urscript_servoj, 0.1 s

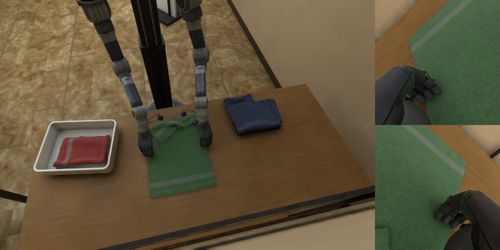R joints -18 15 5 60 -16 -39 23, 538 -112 17, 0 0 -100, 100 -3 0, 60, tips 15 10 124, 21 84 125, 4 85 125, -12 85 122, -27 84 111. L joints 32 19 -50 61 4 -37 16, 544 185 17, 1 0 -100, -100 3 -1, 60, tips 15 -9 125, 21 -84 125, 4 -84 125, -13 -85 122, -27 -87 109. Torso joints 759. Base. Camera 1041 16 1079, -50 9 -86, 20 98 -1
servoj([-0.3123, 0.2588, 0.0917, 1.0450, -0.2736, -0.6826, 0.3990]) # right
rq_move(96) # right
set_thumb([0.015, 0.010, 0.124]) # right
set_index([0.021, 0.084, 0.125]) # right
set_middle([0.004, 0.085, 0.125]) # right
set_ring([-0.012, 0.085, 0.122]) # right
set_little([-0.027, 0.084, 0.111]) # right
servoj([0.5643, 0.3260, -0.8739, 1.0585, 0.0769, -0.6432, 0.2861]) # left
rq_move(95) # left
set_thumb([0.015, -0.009, 0.125]) # left
set_index([0.021, -0.084, 0.125]) # left
set_middle([0.004, -0.084, 0.125]) # left
set_ring([-0.013, -0.085, 0.122]) # left
set_little([-0.027, -0.087, 0.109]) # left
set_torso([0.759])
set_base([0.000, 0.000, 0.0000])

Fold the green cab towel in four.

servoj([-0.3126, 0.2618, 0.0917, 1.0382, -0.2741, -0.6814, 0.4000]) # right
rq_move(100) # right
set_thumb([0.015, 0.011, 0.124]) # right
set_index([0.021, 0.082, 0.125]) # right
set_middle([0.004, 0.083, 0.125]) # right
set_ring([-0.012, 0.083, 0.122]) # right
set_little([-0.028, 0.087, 0.109]) # right
servoj([0.5596, 0.3295, -0.8741, 1.0493, 0.0794, -0.6409, 0.2887]) # left
rq_move(98) # left
set_thumb([0.015, -0.011, 0.125]) # left
set_index([0.021, -0.082, 0.126]) # left
set_middle([0.004, -0.083, 0.125]) # left
set_ring([-0.013, -0.083, 0.122]) # left
set_little([-0.027, -0.085, 0.109]) # left
set_base([0.000, 0.000, -0.0002])
